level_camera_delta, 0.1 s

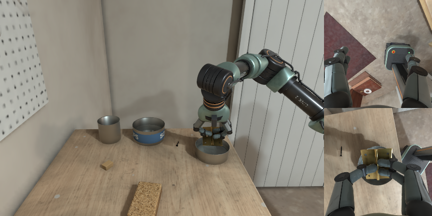R 165 373 643, 13 91 38, 98 -8 -16, 1, tips 0 -11 130, 12 7 131, -12 8 131. L 759 450 -57, 0 100 0, -72 0 70, 126, tips 0 75 145, 12 -74 147, -12 -74 147. Camera 446, 0 39 92, 100 0 0

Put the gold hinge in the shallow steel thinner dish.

R501504498499500500499t500507496i500495498m500494497 L500500500500500500500
